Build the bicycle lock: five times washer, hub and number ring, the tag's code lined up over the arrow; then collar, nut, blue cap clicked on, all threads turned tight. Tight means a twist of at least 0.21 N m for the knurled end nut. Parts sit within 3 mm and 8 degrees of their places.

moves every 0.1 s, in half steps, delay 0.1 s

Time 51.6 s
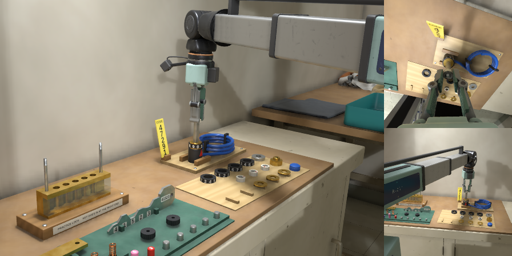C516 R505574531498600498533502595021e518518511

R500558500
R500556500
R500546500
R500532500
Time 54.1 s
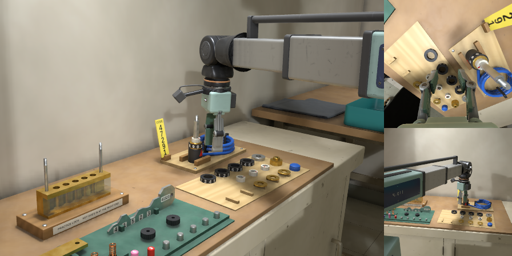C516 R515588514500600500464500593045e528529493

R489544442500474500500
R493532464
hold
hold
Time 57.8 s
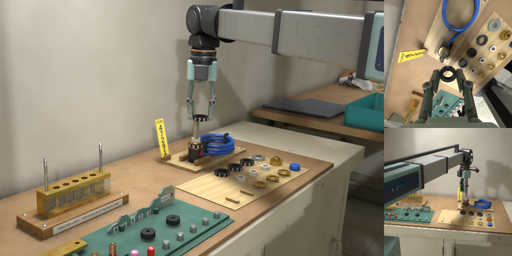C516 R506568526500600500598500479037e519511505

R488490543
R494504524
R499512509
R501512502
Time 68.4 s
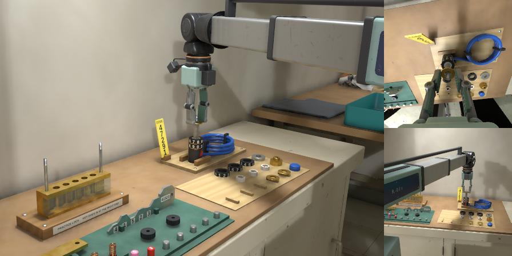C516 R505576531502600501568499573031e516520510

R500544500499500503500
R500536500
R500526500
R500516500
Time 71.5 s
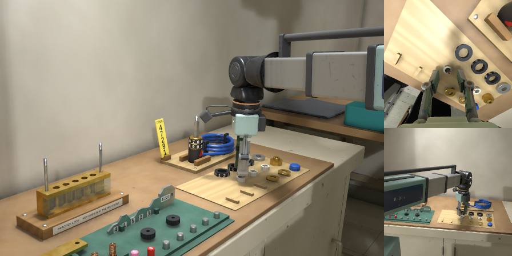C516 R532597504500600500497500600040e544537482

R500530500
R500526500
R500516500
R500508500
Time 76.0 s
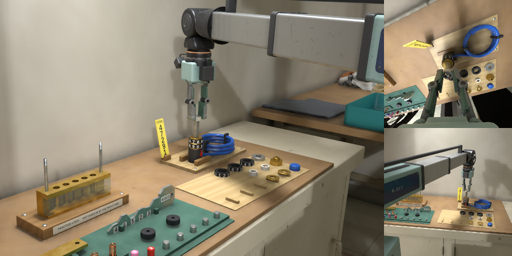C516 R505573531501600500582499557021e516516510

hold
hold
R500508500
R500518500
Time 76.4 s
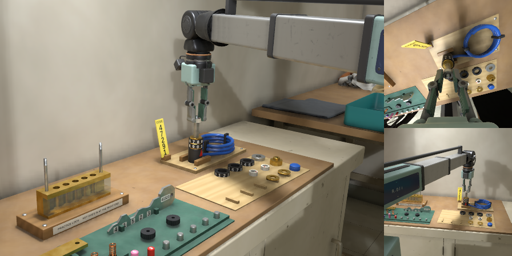C516 R505573531501600500582499557021e516517510

R500534500501500502500
R500544500
R502544499
R500536500
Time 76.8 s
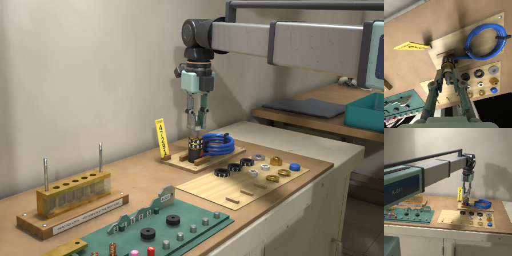C516 R505580531501600500582500557021e517523510

R500524500
R500516500
hold
hold
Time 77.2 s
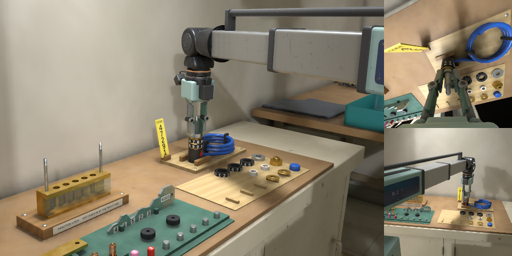C516 R505583531500600500582500557021e517525510

R500502500500500500524
hold
hold
hold
hold
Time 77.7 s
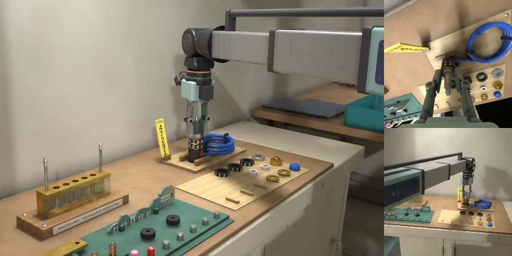C516 R505584531500600500582500557045e517526510

hold
R502498499
R507490491
R519484476
R537498452500508500500
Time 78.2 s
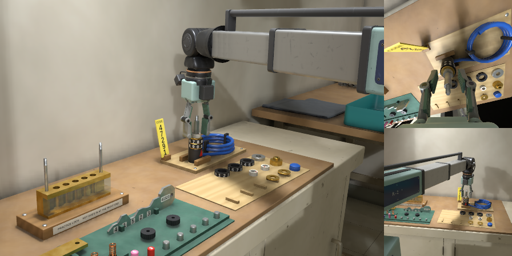C516 R505583531500600500582500557045e518524508

R558524431500520500500
R569556427500540500500
R566572432500554500500
R554568450500546500500
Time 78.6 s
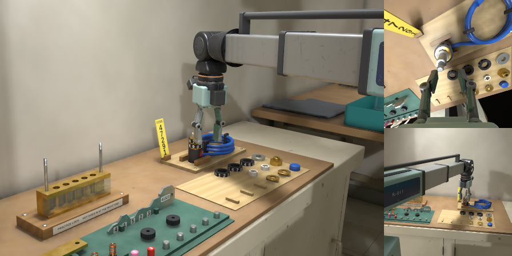C516 R515588519500600500590500543045e529531496

R538552464500528500500
R521530481
hold
hold
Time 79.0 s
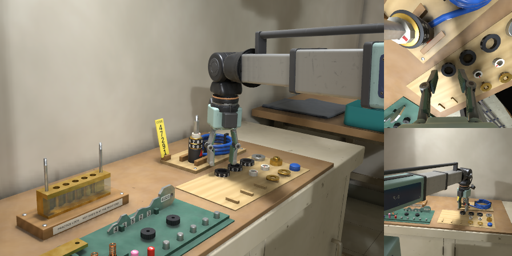C516 R522597513500600500596500527045e533537491

R500500500
hold
R500502500
R500512500
R502522499
R502528499
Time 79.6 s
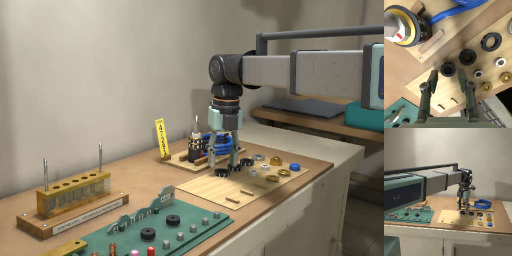C516 R522598513500600500596500527045e533538491

R500526500
R500518500
hold
hold
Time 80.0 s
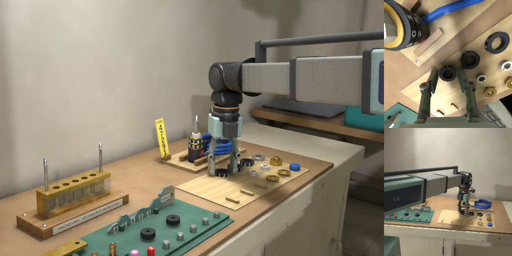C516 R522602513500600500596500527045e533541491

hold
R500500500500500500484
hold
hold
hold
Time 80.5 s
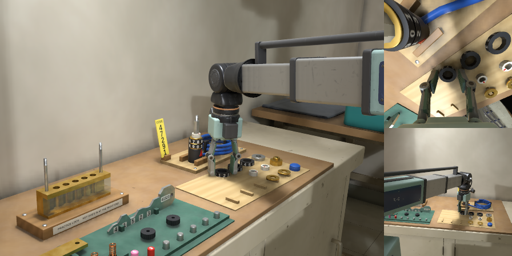C516 R522602513500600500596500527037e533541491

hold
hold
R500498500
R500486500500500500490
R498470501
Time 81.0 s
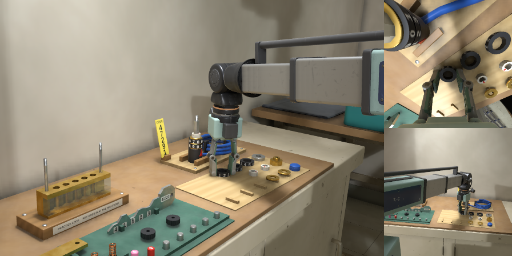C516 R522601513500600500596500527037e533541491

R492444507500492500500
R485422516500480500500
R476406526500460500500
R468398533498442501500
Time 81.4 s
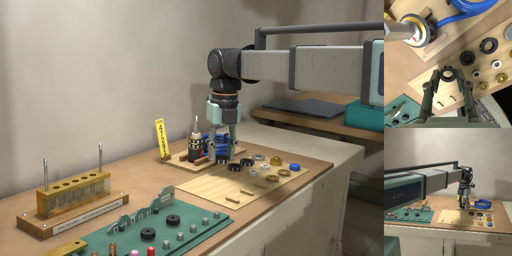C516 R520589516500600500593500538037e531530494

R462398540498428501500
R459400543500424500500
R453410550500434500500
R448424554500448500500
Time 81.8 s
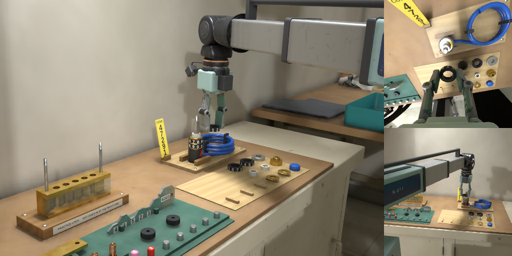C516 R514573522500600500571500570037e527518499

R451454552500470500500
R460482543500486500500
R478504526
R490512512
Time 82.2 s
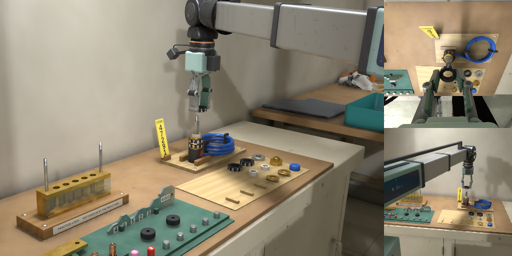C516 R505566531500600500557500582037e518510508

R497514503
R500512500
hold
hold
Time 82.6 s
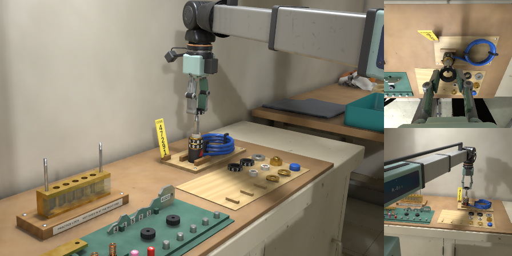C516 R505568531500600500557500582037e517512510

hold
R500508500
R500516500
R500532500
R500544500
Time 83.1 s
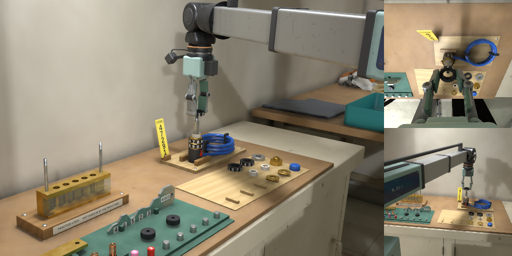C516 R505570531500600500557500582037e517514510

R500550500
R500548500
R500538500
R500528500
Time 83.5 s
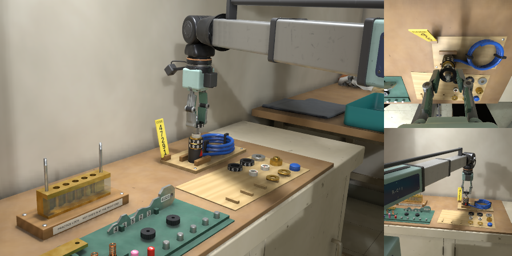C516 R505577531500600500557500582037e517520510

R500518500
R500512500
R500508500
hold
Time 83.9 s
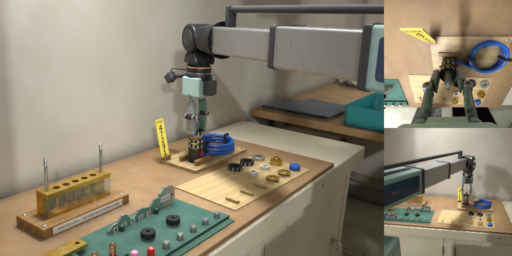C516 R505581531500600500557500582037e517524510

hold
hold
R500504500
R500510500
R500512500
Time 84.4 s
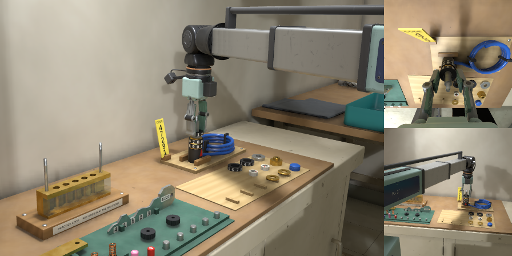C516 R505582531500600500557500582037e517525510

R500510500
hold
hold
R500502500500500500510
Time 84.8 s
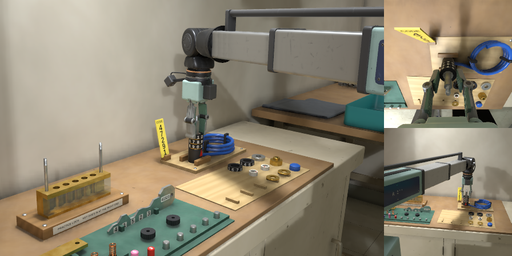C516 R505584531500600500557500582037e517526510

R500502500500500500508
hold
hold
R502498499
R507490495
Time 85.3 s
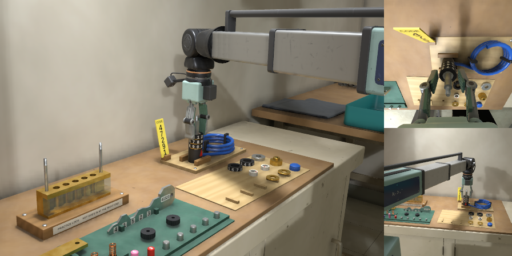C516 R505584531500600500557500582045e517526510

R518484487
R543486473
R567494458500502500500
R590508449500504500500
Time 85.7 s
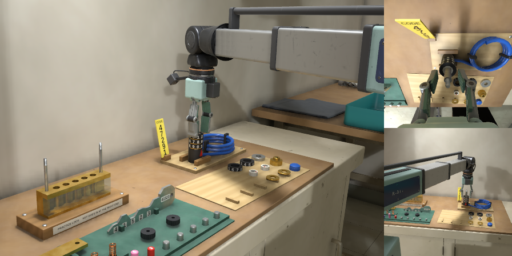C516 R509582528500600500557500582045e523524506

R599520444500506500500
R604528446500508500500
R602530447500510500500
R602532449500508500500
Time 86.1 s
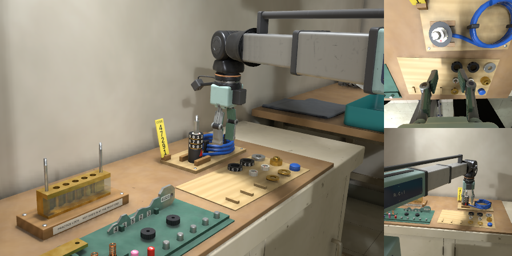C516 R527585519500600500561500580045e540527495

R601534449500508500500
R597538451
R588538454499504498500
R566538466
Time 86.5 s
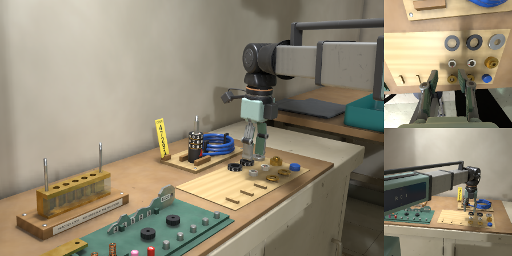C516 R544591510499600500564500577045e556533486

R545532477
R522520490
hold
R502502499500500500500
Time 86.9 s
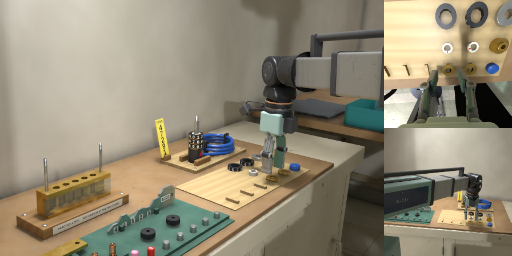C516 R552596506500600500564500576045e561536483

R500500500
hold
R500502500
R500510500
R500518500
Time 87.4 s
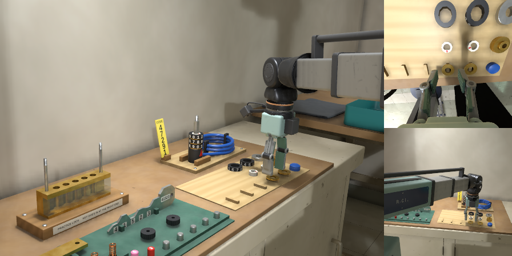C516 R552597506500600500564500576045e561537483

R500522500
R500520500
hold
R500506500
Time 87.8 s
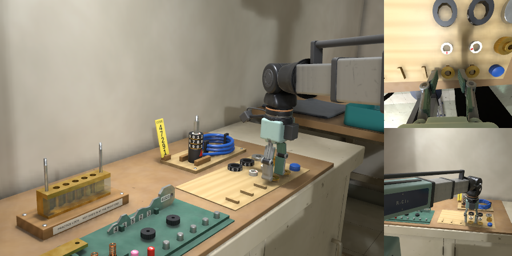C516 R552601506500600500564500576045e561540483

hold
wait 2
R500500500500500500478
hold
hold
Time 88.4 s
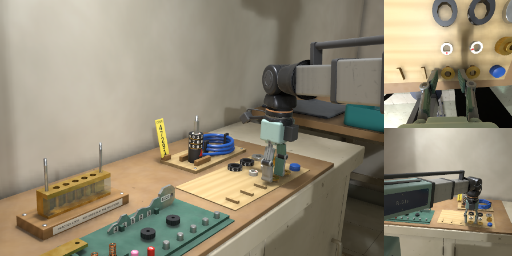C516 R552601506500600500564500576036e561540483

hold
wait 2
R500492500
R498476501
R486456508
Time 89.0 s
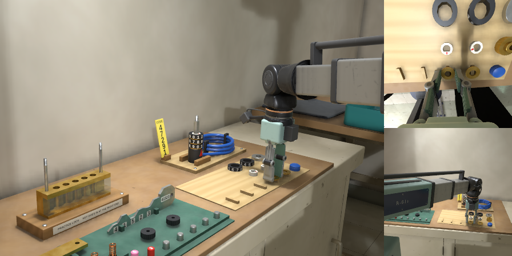C516 R552600506500600500564500576031e561539483

R461438521
R434428535500498500500
R415426547
R404426551500496500500
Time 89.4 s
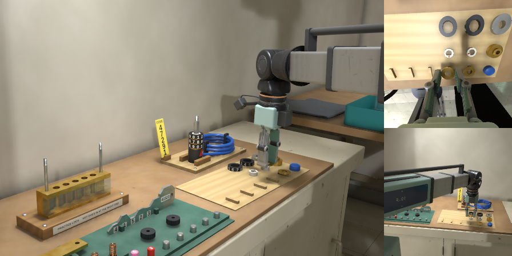C516 R547591509500600500564500577031e556532486

R400428553500494500500
R398432553
R397432556501494502500
R397436556
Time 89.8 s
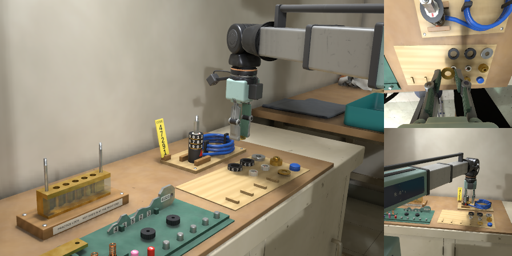C516 R529578518501600500562500578031e540521496

R397438556500496500500
R408450550
R425468539
R450490525
